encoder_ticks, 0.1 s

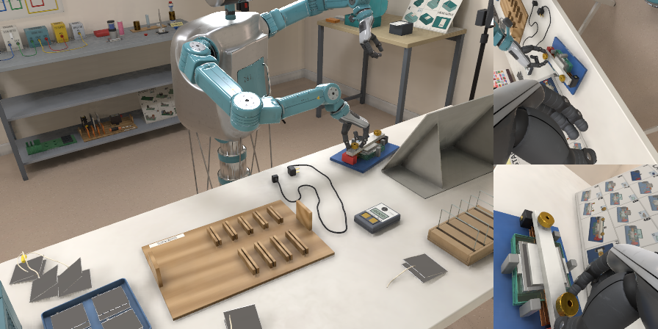R joints 72 27 -76 89 50 -61 35, 560 -66 72, 0 0 -100, 88 48 0, 17, tips 14 25 124, 18 69 125, 6 44 69. L joints 122 75 -105 107 102 -63 -78, 496 368 271, 61 29 -73, 0 93 36, 22, tips 15 -28 124, 24 -65 125, 7 -66 125. Torso joints 388. Base. Camera 959 -1382 785, -47 73 -50, 86 51 -6
2863,2357,1179,3056,2617,1357,2445,17,14,25,124,18,69,125,6,44,69,3440,2905,851,3264,3208,1328,1161,22,15,-28,124,24,-65,125,7,-66,125,388,0,0,2048

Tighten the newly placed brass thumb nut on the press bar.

2863,2357,1179,3056,2617,1357,2445,8,-1,32,124,32,63,125,6,44,68,3440,2905,851,3264,3208,1328,1161,22,15,-29,124,24,-65,125,7,-65,125,388,0,0,2048
